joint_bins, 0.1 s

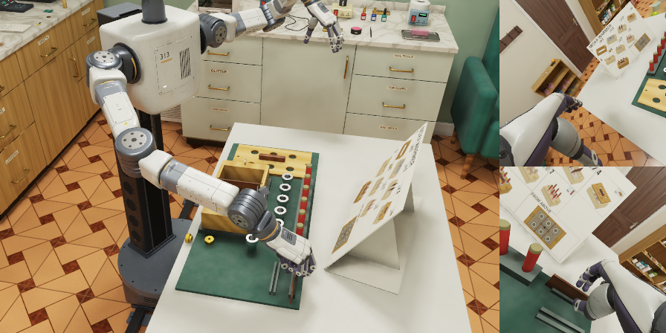R joints 75 29 -76 40 92 -45 -24, 784 -263 919, 7 4 -100, 89 46 8, 20, tips 15 29 125, 24 64 125, 6 64 125, -10 40 66, -22 39 59. L joints -3 82 43 122 87 -96 26, 403 425 1193, 0 0 -100, -100 0 0, 96, tips 15 12 123, 21 -106 124, 4 -106 125, -13 -107 122, -28 -104 102. Torso joints 718. Base. Camera 1189 -981 1810, -50 64 -58, 78 62 2

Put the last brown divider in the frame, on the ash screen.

128 128 128 128 128 128 128 37 128 133 129 128 124 128 128 123 128 128 128 128 128 128 128 128 128 128 128 128 128 128 255 128 128 128 128 128 128 128 128 128 128 128 128 128 128 128 128 128 128 128
